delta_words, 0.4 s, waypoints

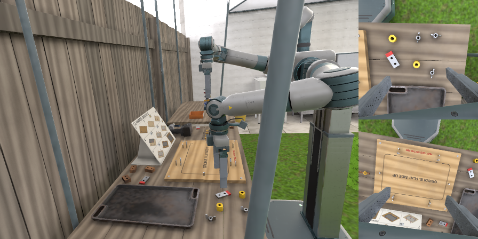R 145 192 1173, 0 100 0, -16 0 -99, 128. L 121 428 729, -1 100 0, -1 0 -100, 128. Base. Camera 1372, -2 27 96, 100 8 0

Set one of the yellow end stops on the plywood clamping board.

R left 10 down 6 near 3 tipaway 0 L left 8 down 7 near 2 tipaway 0 B489499491
